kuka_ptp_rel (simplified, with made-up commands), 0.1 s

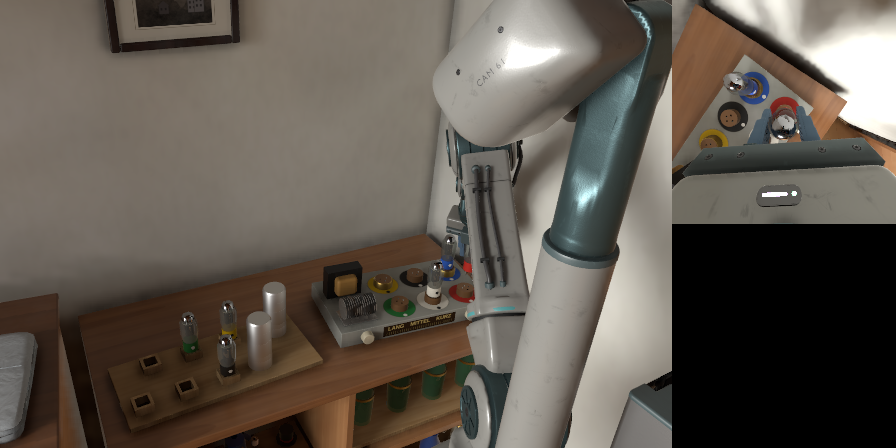R joints 25 47 -17 86 9 30 16, 578 -404 151, 19 -29 -94, -84 -55 0, 35. Torso joints 495. Base. Camera -322 501 921, 74 -44 -50, -50 -87 3

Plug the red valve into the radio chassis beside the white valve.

PTP_REL {A1 0.11, A2 0.09, A3 0.08, A4 -0.03, A5 0.03, A6 -0.08, A7 -0.07}
GRIP(0.0)
